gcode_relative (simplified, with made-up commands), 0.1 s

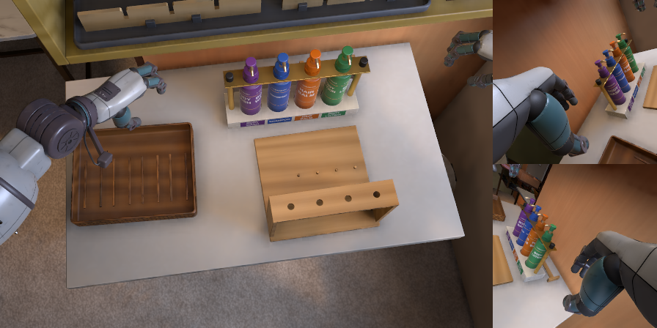R 751 -469 269, 23 21 -95, 71 64 31, 47, tips 21 24 153, 29 91 155, 6 92 154. L 756 235 268, 23 -21 -95, -71 63 -31, 67, tips 22 -14 153, 30 -102 155, 6 -102 154. Base. Camera 263 77 1195, 33 -4 -94, -13 -99 0

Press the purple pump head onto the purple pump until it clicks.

M2
